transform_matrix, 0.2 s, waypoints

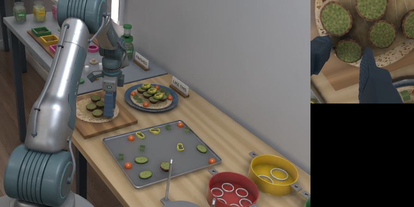R 573 295 51, 7 4 -100, 81 57 8, 46. Base. Camera -392 -594 868, 70 50 -52, 62 -78 9
matrix: -0.577 0.814 0.068 0.573 0.817 0.575 0.045 0.295 -0.002 0.081 -0.997 0.051; gripper: 0.046
base: 0.000 0.000 0.000

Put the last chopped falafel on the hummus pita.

matrix: -0.577 0.814 0.069 0.573 0.817 0.575 0.046 0.294 -0.002 0.083 -0.997 0.074
